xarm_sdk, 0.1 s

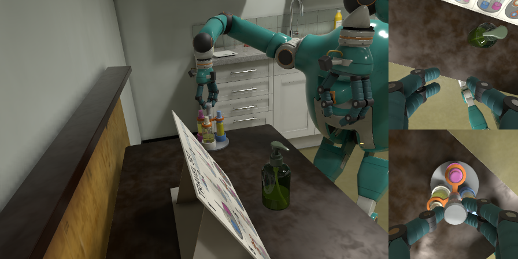R 407 -396 173, 1 -2 -100, -99 -17 -1, 22, tips 0 -19 144, 12 19 145, -12 20 145. L 513 149 280, 9 -8 -99, -33 -94 5, 35, tips 0 27 145, 12 -26 146, -12 -25 146. Base. Camera 1116 398 527, -57 -72 -39, -75 65 -11
right.set_servo_cartesian([406.6, -396.3, 173.3, -179.5, -1.3, -80.4])
right.set_gripper_position(145)
right.move_thumb(0.0, -19.0, 143.7)
right.move_index(11.5, 18.9, 145.3)
right.move_middle(-11.5, 20.3, 145.4)
left.set_servo_cartesian([512.8, 148.9, 280.2, 177.2, -6.1, -18.7])
left.set_gripper_position(237)
left.move_thumb(0.0, 26.6, 145.2)
left.move_index(11.5, -25.9, 146.5)
left.move_middle(-11.5, -25.5, 146.2)
base.move(0.0, 0.0, 0.0)

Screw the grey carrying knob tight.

right.set_servo_cartesian([405.4, -395.5, 170.3, -179.1, -0.7, -109.9])
right.set_gripper_position(45)
right.move_thumb(0.0, 10.1, 127.9)
right.move_index(11.5, -3.1, 136.3)
right.move_middle(-11.5, -3.8, 135.6)
left.set_servo_cartesian([513.0, 148.7, 279.9, 177.2, -6.1, -18.8])
left.set_gripper_position(241)
left.move_thumb(0.0, 26.7, 145.1)
left.move_index(11.5, -26.9, 146.3)
left.move_middle(-11.5, -26.5, 146.1)
base.move(0.0, 0.1, 0.0)
